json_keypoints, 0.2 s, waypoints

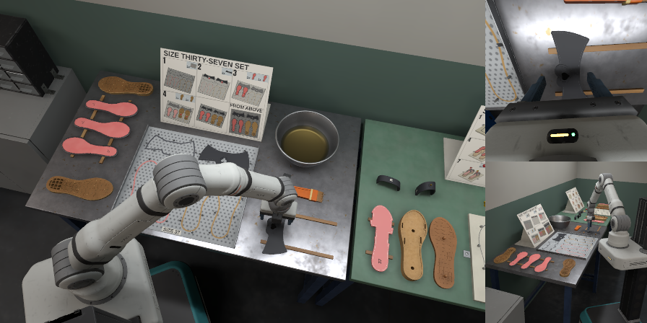R 52 -576 908, 0 1 -100, -54 -84 0, 83. Base. Camera -312 -312 2105, 45 -18 -88, -37 -93 0
{"arm": {"points": [52.0, -576.5, 1028.2, 79.8, -532.6, 908.5, 24.0, -618.9, 908.0]}, "base": [0.0, 0.0, 0.000]}

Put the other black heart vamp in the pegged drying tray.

{"arm": {"points": [52.1, -575.8, 1028.9, 79.6, -532.0, 909.0, 24.0, -618.5, 908.8]}}
